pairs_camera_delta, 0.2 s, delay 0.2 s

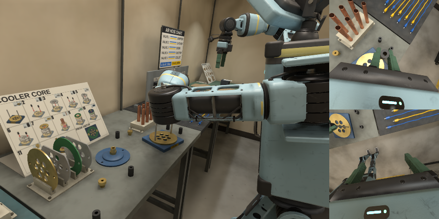R 311 -249 1081, -9 94 32, 46 -25 85, 110. L 49 -23 1011, -3 50 87, 100 10 -2, 20. Base. Camera 493, 9 -94 -32

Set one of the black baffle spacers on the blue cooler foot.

R: position x=+0 y=+0 z=+0 | L: position x=-1 y=+11 z=+4 rotation rx=+0.2 ry=-0.2 rz=+0.0 grip=-9 | base forward=+0 left=+0 turn_left=+0.0
